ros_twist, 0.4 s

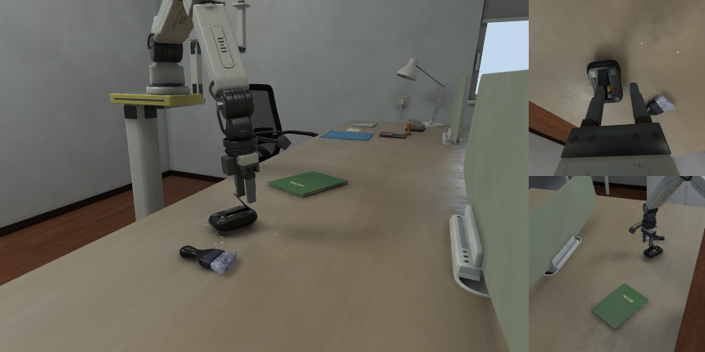R 550 -286 834, 5 9 -100, 85 -53 0, 36. Camera 885 -887 1071, -42 86 -28, 90 44 1

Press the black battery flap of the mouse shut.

twist: {linear: {x: -0.025, y: -0.039, z: -0.062}, angular: {x: 0.00, y: 0.00, z: 0.00}}
gripper: {position: 0.036}
